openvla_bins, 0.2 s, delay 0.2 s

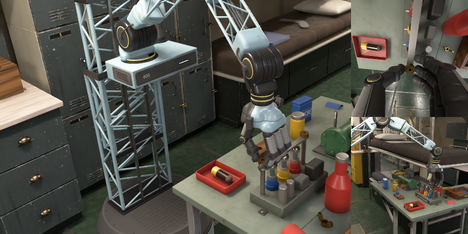R 246 115 1186, 10 89 45, 71 25 -66, 21, tips 0 -22 175, 30 19 177, 0 22 178, -30 18 177. Camera 826, -9 -89 -45

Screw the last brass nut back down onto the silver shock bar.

128 128 128 135 191 160 10 128 128 129 128 128 128 128 128 128 128 128 128
